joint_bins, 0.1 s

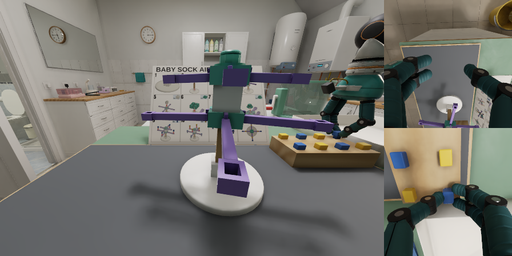R joints 82 73 -72 73 95 -84 18, 541 -420 78, 0 0 -100, 100 0 0, 10, tips 0 -13 145, 12 13 146, -12 14 146. L joints 120 90 -86 94 -67 103 26, 434 376 310, 0 0 -100, 100 -9 0, 46, tips 0 32 145, 12 -31 147, -12 -31 146. Torso joints 470. Base. Head 0 20. Camera 201 0 210, 94 0 -34, 0 -100 0

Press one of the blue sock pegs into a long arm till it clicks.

138 130 120 128 133 126 127 0 128 128 128 128 128 128 128 128 128 128 128 128 128 128 128 128 93 128 128 128 128 128 128 128 128 128 128 128 128 128 128 128
